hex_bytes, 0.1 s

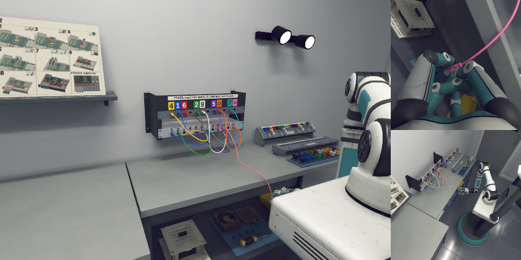R 349 530 774, -70 35 62, 67 5 74, 24, tips 0 -18 144, -14 4 114, 12 16 147, -13 18 147, 21 7 89. Base. Camera 1308, 0 27 96, 100 -2 0

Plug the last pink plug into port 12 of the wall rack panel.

800800800800800800D81800800800800800800800800800800800800800800800800800800
